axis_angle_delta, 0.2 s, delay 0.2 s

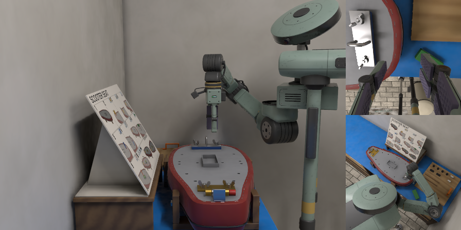R 465 86 188, 0 1 -100, 38 -93 -1, 55. Base. Camera 62 1453 451, 38 -91 -15, -92 -38 -2

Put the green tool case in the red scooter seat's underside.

position: 0.1 -0.3 0.0; rotation: -0.20 -0.26 0.94 1.0
base: 0.0 0.0 0.0
